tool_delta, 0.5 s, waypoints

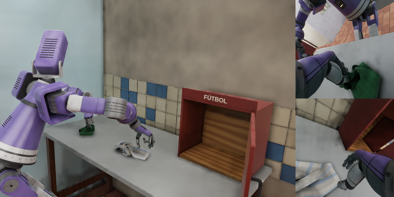R 1 612 1354, -2 100 0, 99 2 15, 47, tips 15 15 125, 23 78 125, 6 78 125, -10 40 66. L -398 633 1698, 17 99 2, -13 0 99, 0, tips 15 -34 125, 24 -48 125, 7 -48 125, -10 -43 56. Base. Camera 695, 1 23 97, 100 -3 0

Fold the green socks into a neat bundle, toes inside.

R500500500500500500499t500500500m500500500r500500500 L499508503499500500500t503466486i495514494m498513492r500501501
